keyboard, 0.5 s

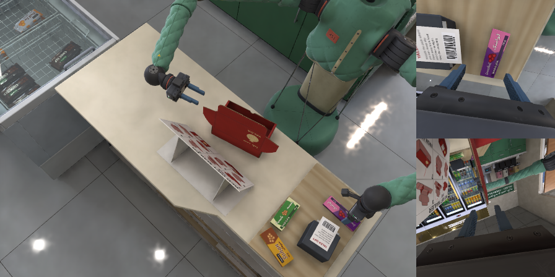R 26 1231 763, 87 0 -49, 49 -6 87, 40. L 636 1370 336, 0 100 0, 69 0 72, 86. Base. Camera 1499, 5 90 43, 100 -5 0

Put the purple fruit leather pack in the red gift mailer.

L> d2 f39 w11 e1 x1
